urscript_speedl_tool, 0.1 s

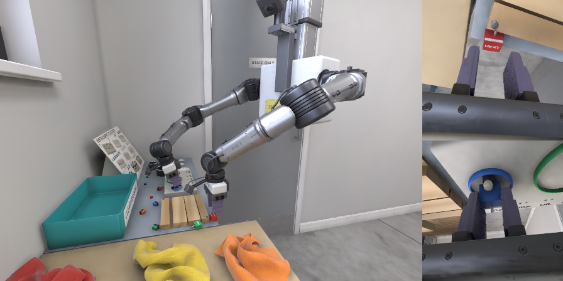R -164 382 826, 34 94 7, -22 1 98, 23. L 10 386 625, 0 100 0, -33 0 94, 33. Base. Camera 1292, 0 22 98, 100 1 0

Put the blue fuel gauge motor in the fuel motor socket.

speedl(in_tool([-0.003, 0.001, 0.026, 0.00, 0.00, 0.00]), a=5) # right
rq_move(255) # right
speedl(in_tool([0.000, 0.000, 0.000, 0.00, 0.00, 0.00]), a=5) # left
rq_move(166) # left
set_base([0.000, 0.000, 0.00])
